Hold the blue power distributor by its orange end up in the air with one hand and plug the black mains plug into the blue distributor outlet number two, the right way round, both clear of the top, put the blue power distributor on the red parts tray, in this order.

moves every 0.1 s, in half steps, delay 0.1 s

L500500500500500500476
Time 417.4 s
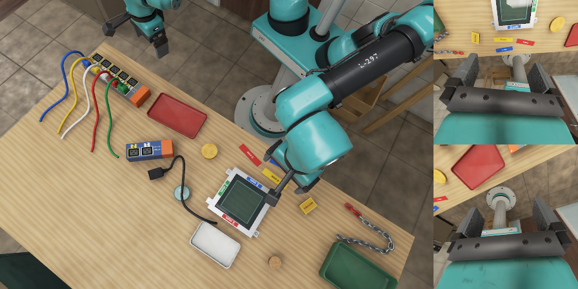C570 R457654384500600500434500575094 L545647286499600499435500576094

L496504501498506500500
L487508503496514499500
L479514503497524497500
L474520504495532497500
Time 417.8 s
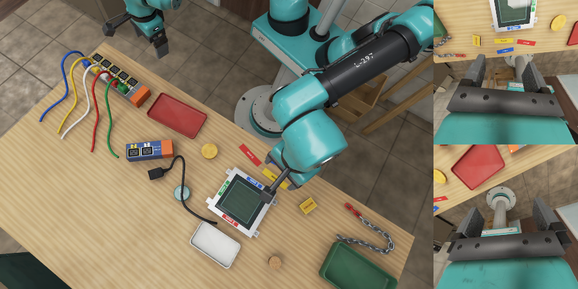C570 R457654384500600500434500575094 L543648286500600498441502580070

L472522504492534498500
L472520506490536498500
L470522505493536496500
L468522505493536496500
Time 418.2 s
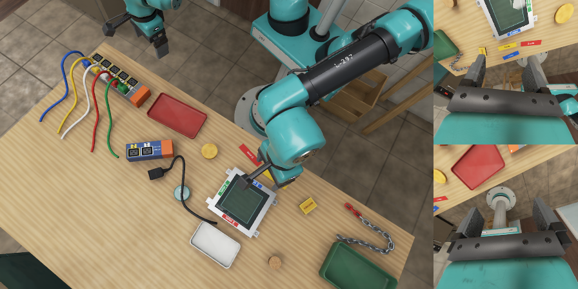C570 R457653384500600500434500575094 L536653287501600491468509594070

L470522505493536496500
L470522505491536496500
L470522505492534498500
L470520505492534498500
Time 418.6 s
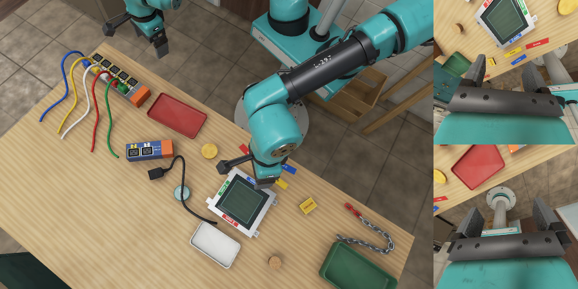C570 R457653384500600500434500575094 L530658288501599485494515599070

L468522505493536496500
L468522505493536496500
L470520505492536498500
L470520505492536498500
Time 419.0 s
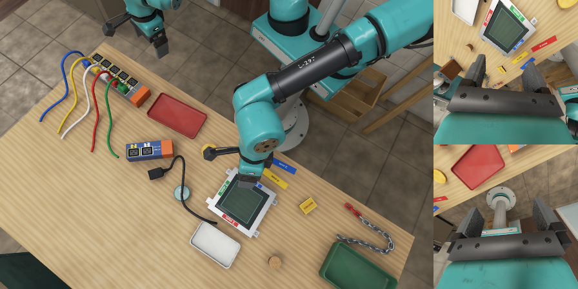C570 R457653384500600500434500575094 L523663290498598479522520595070

L470522505492536498500
L470520505493536496500
L468520507493536496500
L468522507492534498500
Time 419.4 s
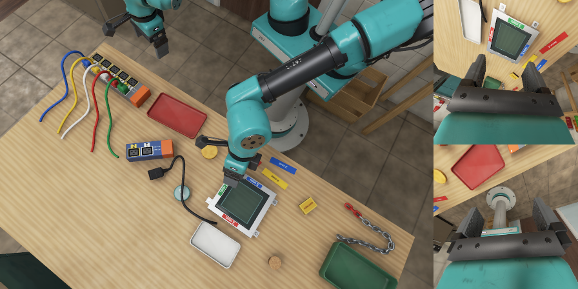C570 R457654384500600500434500575094 L517667291495597475545524586070

L470522505490534498500
L470522505490536498500
L468522505493536496500
L468520505493536496500
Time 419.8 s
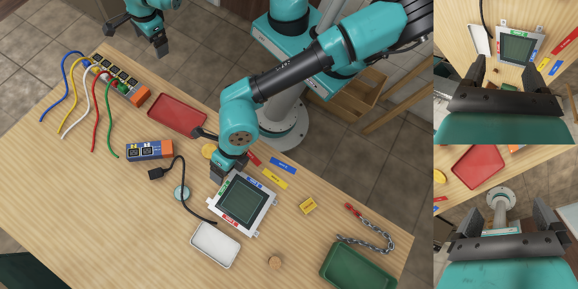C570 R457653384500600500434500575094 L510672292490595471567528568070

L468520505492536498500
L468522507492536498500
L470522507493534496500
L470520507493536496500
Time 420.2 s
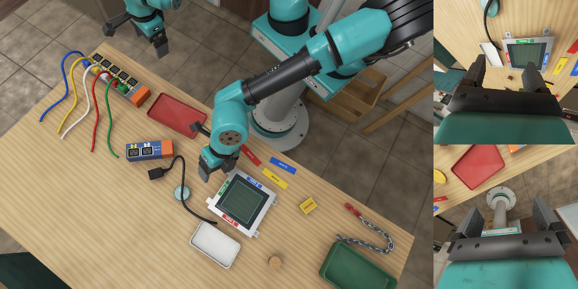C570 R457653384500600500434500575094 L502677293484594469584529546070

L468522507493536496500
L468520507492536498500
L468520507492536498500
L470522507493536496500
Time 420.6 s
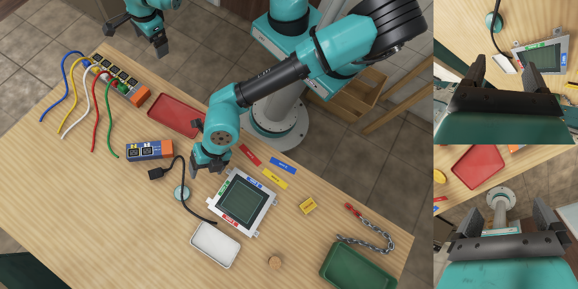C570 R457653384500600500434500575094 L495681295478592469594529519070

L470522507493534496500
L468520507492536498500
L468520507492536498500
L468520507493536496500
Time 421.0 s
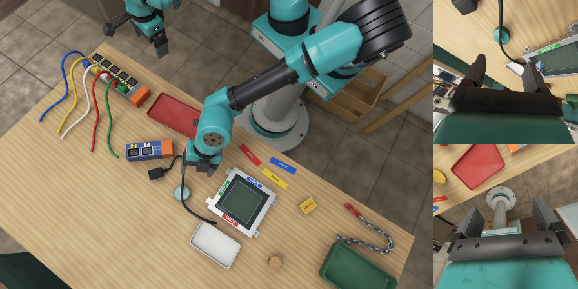C570 R457653384500600500434500575094 L487686297471591471596526487070

L470522507493536496500
L470522507492536498500
L470522507492534498500
L469522509493536496500
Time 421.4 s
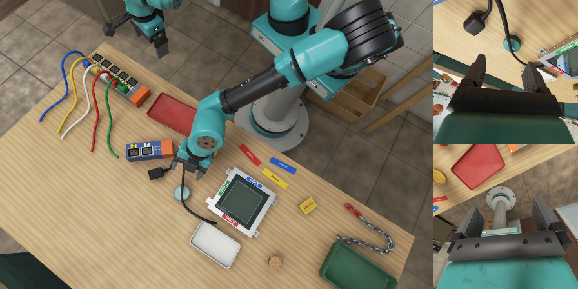C570 R457653384500600500434500575094 L481691298466590474589522460070

L467520509493536496500
L467522509493536496500
L470522507493536496500
L470522507493536496500
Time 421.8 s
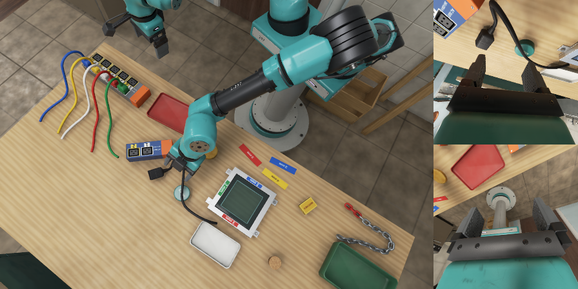C570 R457653384500600500434500575094 L474696300462590478577517438070

L472520508492534498500
L469522509492536498500
L469522509495536497500
L471520510495534497500
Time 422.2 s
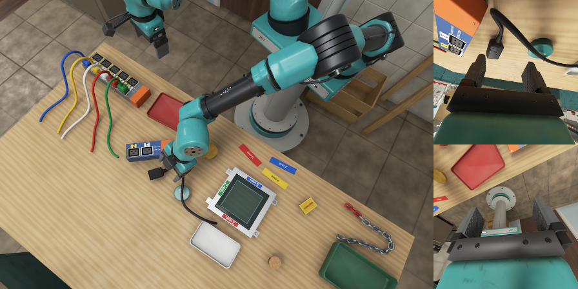C570 R457653384500600500434500575094 L467700302459590484558511419070

L476516507494528499500
L482512506494520499500
L491508504496512499500
L496502501
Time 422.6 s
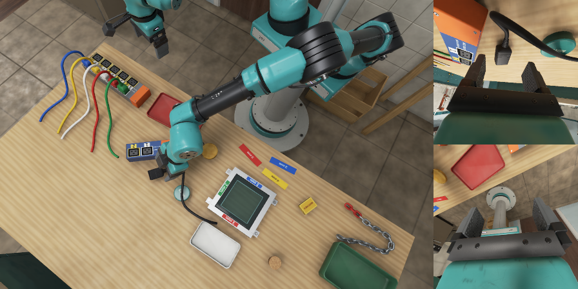C570 R457653384500600500434500575094 L463704303458590488542507409070

hold
hold
L498502500500500500485
L488520499502502498500
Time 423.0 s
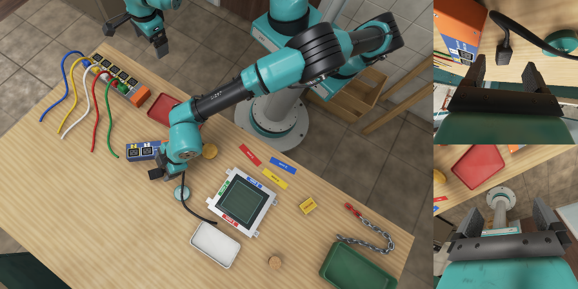C570 R457653384500600500434500575094 L462704303458590488541507409069

L480538497502504498500
L477544495
L479540495
L481538496
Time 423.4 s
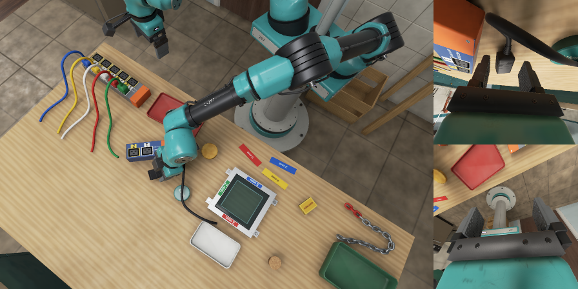C570 R457653384500600500434500575094 L458713302458590490539507408055

L484530496
L492518498
L498506500
hold
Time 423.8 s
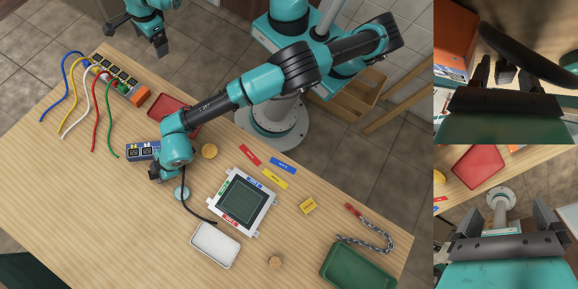C570 R457653384500600500434500575094 L456717302458590489539507408055

L500500500500502500460
L500500500500502500460
L500500500500500500460
L500500500500500500460
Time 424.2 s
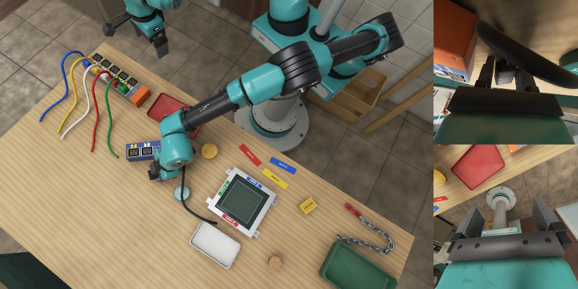C570 R457653384500600500434500575094 L456717302458590490538507408038

L500500500500500500490
L500500500500500500490
L500500500500500500490
L500500500500500500490
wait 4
L500474498500496500500
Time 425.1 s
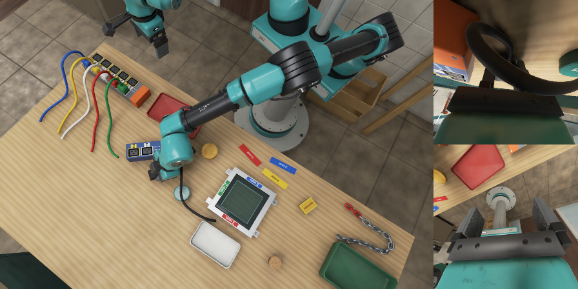C570 R457653384500600500434500575094 L456717302458590490538508408033

L500444498500492500500
L502416500500488500500
L505406503500486500500
L513398505504484501500
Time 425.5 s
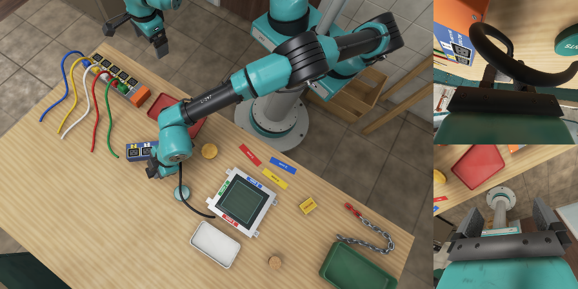C570 R457653384500600500434500575094 L456703302458590487545508411033

L526400510508480500500
L545408519512478501500
L558420526516476502500
L564438525522474501500
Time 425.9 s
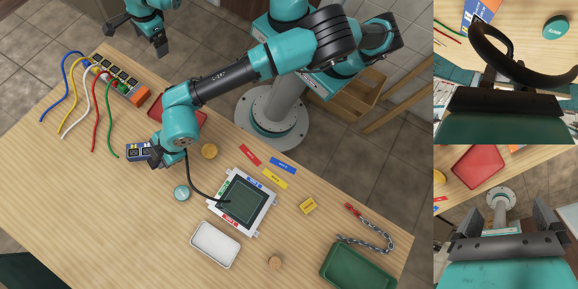C570 R457653384501600500434500575094 L464682305459590487558514420033

L560452524526474502500
L551464520528476504500
L541472518528476504500
L536476514530476505500
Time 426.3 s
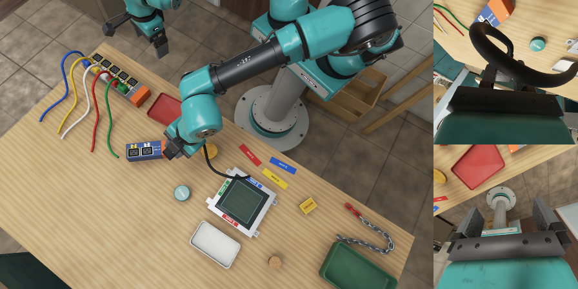C570 R457654384501600500434500575094 L476672310458591496571530437033

L530480511530478505500
L526482510530480505500
L522482509530480505500
L521484507530480505500
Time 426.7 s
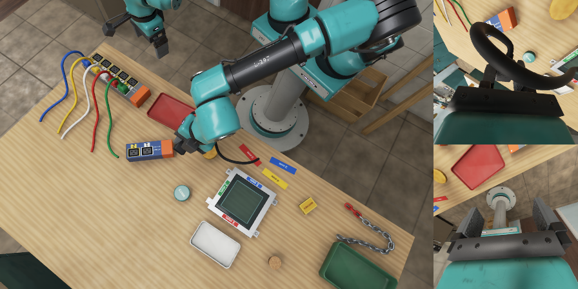C570 R457653384500600500434500575094 L482668313454588509579545458033

L519486506532478505500
L519486506532478505500
L517486508530480505500
L517486506529480507500
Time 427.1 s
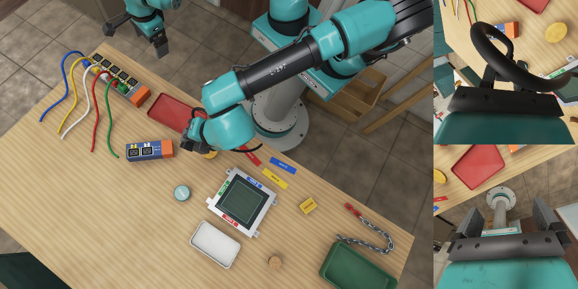C570 R457653384500600500434500575094 L486665314448583521581556484033

L518486504529480507500
L516486504530480505500
R501502496 L515486506532480505500
R503516480500506500500 L517486506531480507500
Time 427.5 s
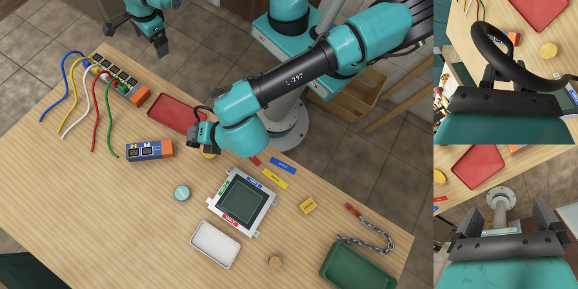C570 R457654384500600500434500575094 L490661316439573531578560514033

R503534460500512500500 L518486504529480507500
R504550439500516500500 L516486504530480505500
R505560425500520500500 L516484504532480505500
R506566419500522500500 L516484502529478507500
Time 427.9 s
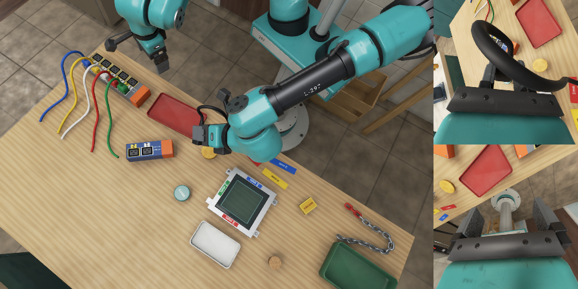C570 R458664372501600500444500583094 L494658317430562535571558539033

R509566418500522502500 L518486502529478507500
R509566418500522502500 L518486504532480505500
R507566417500522500500 L518486502532480505500
R506568419498522500500 L516486504529480507500
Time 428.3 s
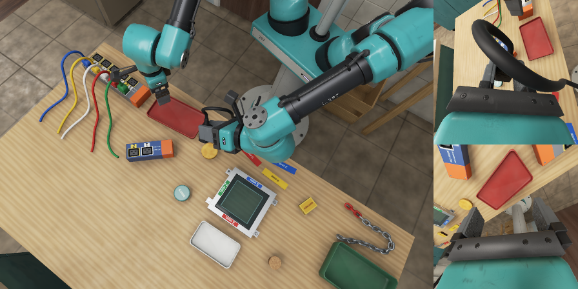C570 R459676356500600501457500590094 L497655317422552536562551560033

R508564420498522502500 L516486504529480507500
R507566417500524502500 L516484500531478507500
R507566417500522500500 L516484500531480507500
R505562423498520500500 L516486502529482507500
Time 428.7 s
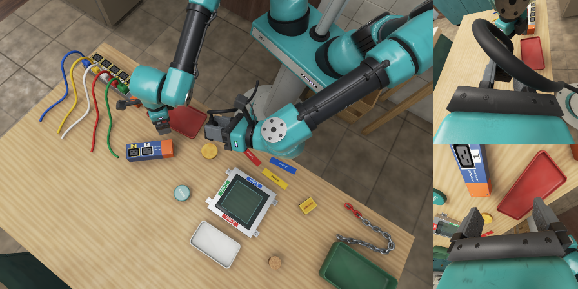C570 R461691338500600501473499596094 L501652318414539533548538580033

R506558428500520500500 L516486502527482506500
R505546444500516502500 L512490501522486503500
R505532462500510502500 L508494500514490501500
R500516482 L504496501
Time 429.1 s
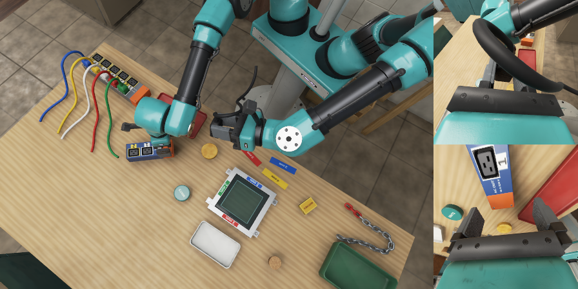C570 R462703323500600501487499599094 L504650318409530528535523591033

R499506494498502500500 L502498500502498500500
hold
L500500500
hold
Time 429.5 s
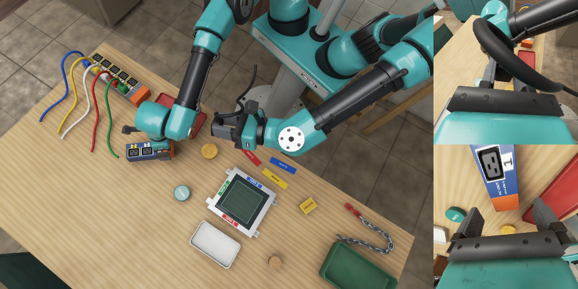C570 R462704322500600500488500599094 L504650318409530527534522591033

R500500500
hold
hold
R500518498500500500478
R502536498
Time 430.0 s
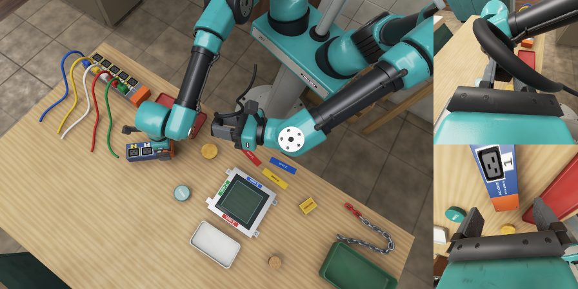C570 R462704322500600500488500599093 L504650318409530527534522591033

R502546500502498500500
R500544500
R500540500
R500534500
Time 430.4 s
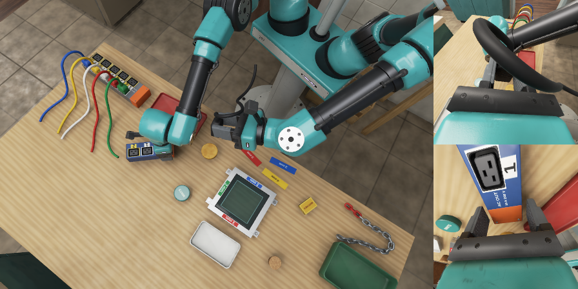C570 R463715322500600501487499599072 L504650318409530527534522591033

R500532500
R500528500
R500516500
hold
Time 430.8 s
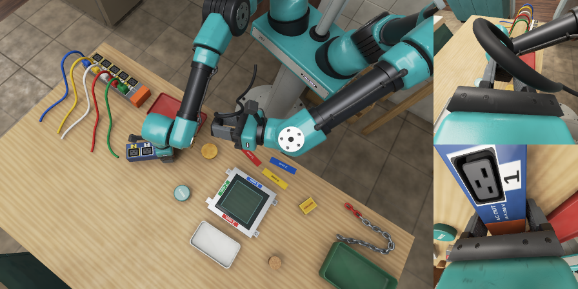C570 R463720322500600501487499599072 L504650318409530527534522591033

hold
R500500500500500500460
R500500500500500500460
R500500500500500500460
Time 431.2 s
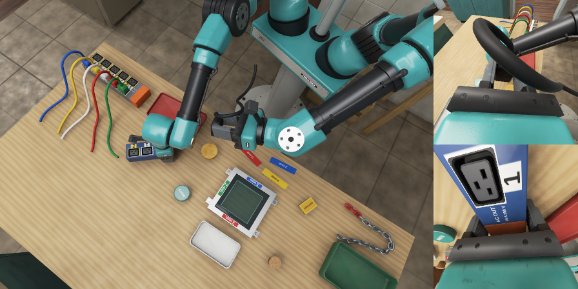C570 R463721322500600501487499599058 L504650318409530527534522591033

R500500500500500500460
R500500500500500500490
R500500500500500500490
R500500500500500500490
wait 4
R500472500 L508502494503500503500
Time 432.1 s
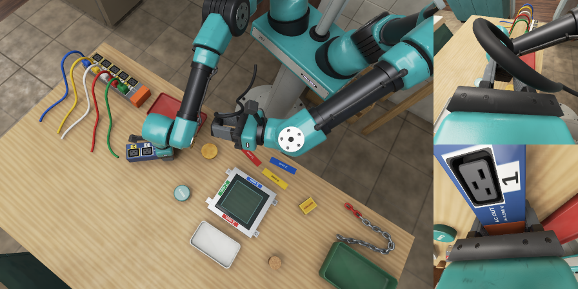C570 R463721322500600500487500599055 L504650318409530527534522591033

R503444503500498500500 L517506488509498506500
R521424507502488502500 L527512482512498509500
R543420516503476503500 L532516477516498510500
R559430520505468503500 L537516472518496510500
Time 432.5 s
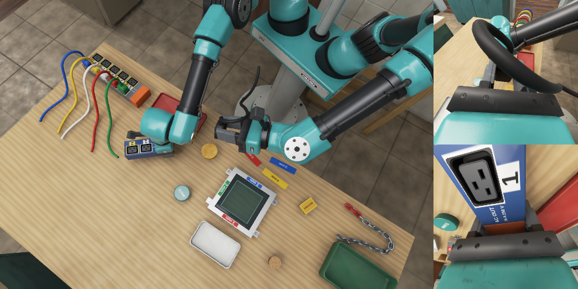C570 R465711323500600501483499599055 L507651316407525528533518593033

R562448525505464503500 L538518470520496511500
R566458524505462503500 L538518470520496511500
R566456525505462505500 L537518472518496512500
R568456524505462505500 L534516475516498510500
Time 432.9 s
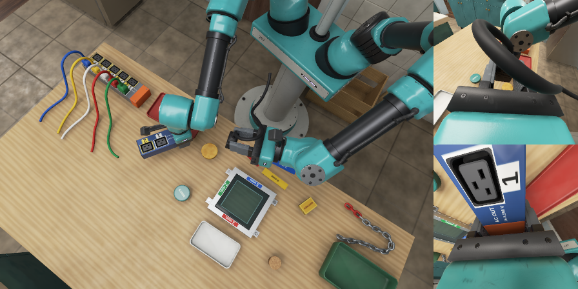C570 R478699328497600504458495590055 L516655309405513528529507596033

R568456524503464503500 L527512480515498507500
R566458524503464503500 L520508484509498506500
R567458522505462503500 L515508489507498506500
R571464514505462503500
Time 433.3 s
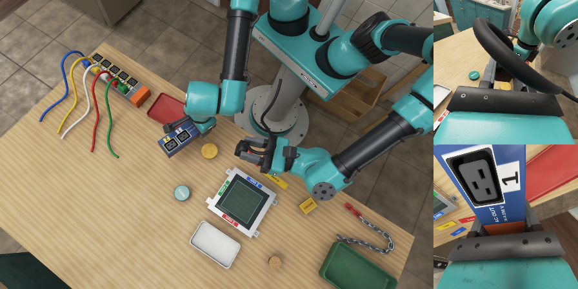C570 R493689334493600506434491575055 L522658305404504527527499596033

R574470509505462503500
R576476501505462503500 L500498500
R576480493503464503500
R575488485503466503500
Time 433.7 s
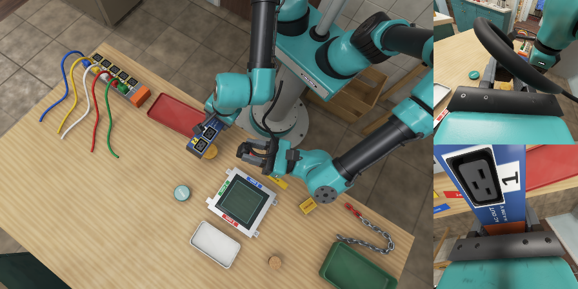C570 R509683336489599507415487552055 L523658304404502526526498596033

R570492481503468503500
R555494484503474503500
R540494489502482502500
R520498492
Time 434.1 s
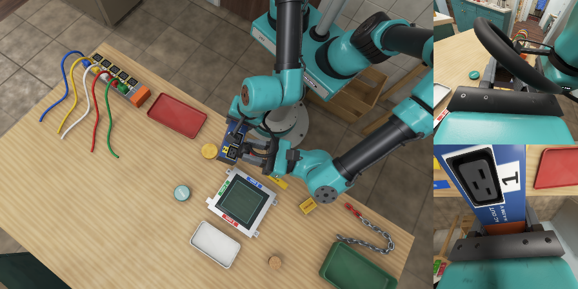C570 R524681333485599508406484529055 L523658304404502526526498596033

R505498497498498500500
hold
R500498500
hold
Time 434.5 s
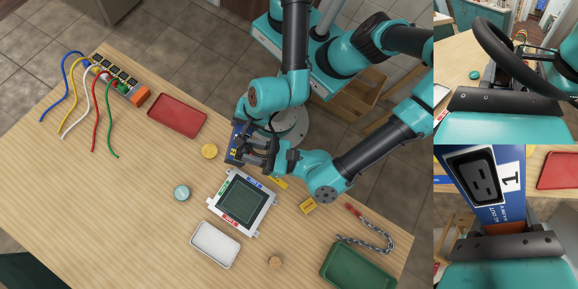C570 R527681332485599507405484526055 L523658304404502526526498596033

hold
L500508500
L500516500502500498500
L502518500
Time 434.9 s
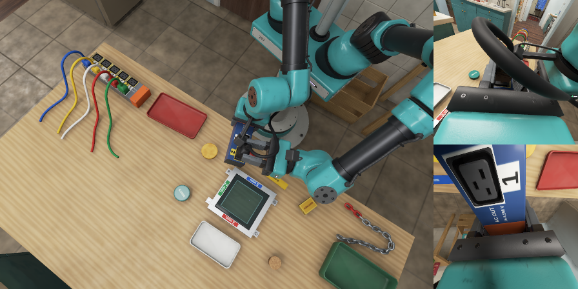C570 R527681332485599507405483526055 L523660304404502526526497596033

L502516500502500498500
L500514500
L500510500
L500506500
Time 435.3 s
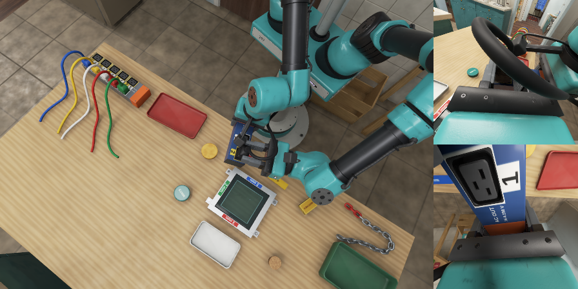C570 R527681332485599507405483526055 L523663304404503527526496596033

L500506500
L498504500
L496502501
hold
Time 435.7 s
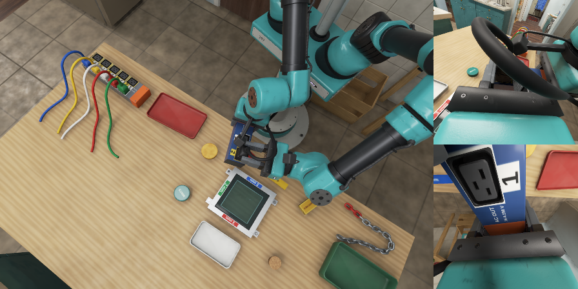C570 R527681332485599507405483525055 L523664304404503527526496596033

R500498500498500502500 L498500502
L498500502
hold
L498502500
L498504500
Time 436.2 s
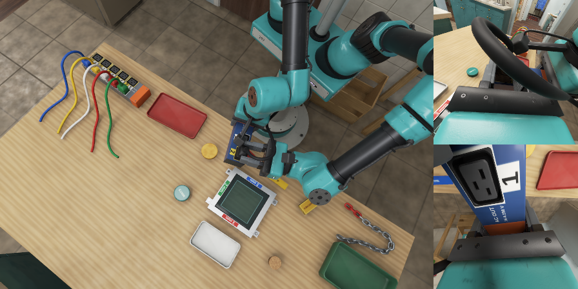C570 R527681332484599507405483526055 L522664304404503527526496596033

L500506500502500498500
L500506500
hold
hold
